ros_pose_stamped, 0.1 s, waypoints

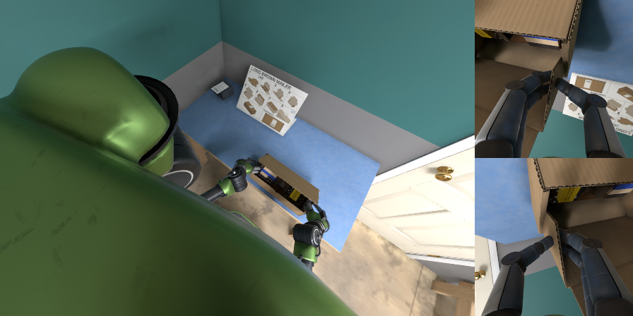R 417 -153 990, 73 31 -60, -24 95 19, 0, tips 0 -8 143, 12 6 146, -12 7 145. L 415 173 986, 74 -29 -61, 22 96 -19, 0, tips 0 9 143, 12 -5 145, -12 -6 146. Base. Camera 75 40 1778, 34 28 -90, 64 -77 0
right_pose: {position: {x: 0.4167, y: -0.1532, z: 0.9899}, orientation: {x: -0.069, y: 0.893, z: 0.141, w: 0.422}}
right_gripper: {position: 0.0000}
right_thumb: {thumb_x: 0.0000, thumb_y: -0.0077, thumb_z: 0.1428}
right_index: {index_x: 0.0115, index_y: 0.0058, index_z: 0.1459}
right_middle: {middle_x: -0.0115, middle_y: 0.0067, middle_z: 0.1453}
left_pose: {position: {x: 0.4148, y: 0.1734, z: 0.9857}, orientation: {x: 0.058, y: 0.894, z: -0.136, w: 0.422}}
left_gripper: {position: 0.0000}
left_thumb: {thumb_x: 0.0000, thumb_y: 0.0087, thumb_z: 0.1433}
left_index: {index_x: 0.0115, index_y: -0.0051, index_z: 0.1453}
left_middle: {middle_x: -0.0115, middle_y: -0.0060, middle_z: 0.1455}
base: {forward: 0.0000, left: 0.0000, turn_left: 0.000}

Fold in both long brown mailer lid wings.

right_pose: {position: {x: 0.4124, y: -0.1514, z: 0.9728}, orientation: {x: -0.077, y: 0.874, z: 0.142, w: 0.458}}
right_thumb: {thumb_x: 0.0000, thumb_y: 0.0067, thumb_z: 0.1362}
right_index: {index_x: 0.0115, index_y: -0.0143, index_z: 0.1339}
right_middle: {middle_x: -0.0115, middle_y: -0.0050, middle_z: 0.1402}
left_pose: {position: {x: 0.4108, y: 0.1714, z: 0.9719}, orientation: {x: 0.067, y: 0.875, z: -0.135, w: 0.460}}
left_thumb: {thumb_x: 0.0000, thumb_y: -0.0057, thumb_z: 0.1368}
left_index: {index_x: 0.0115, index_y: 0.0133, index_z: 0.1347}
left_middle: {middle_x: -0.0115, middle_y: 0.0053, middle_z: 0.1394}
base: {forward: 0.0001, left: -0.0003, turn_left: 0.000}
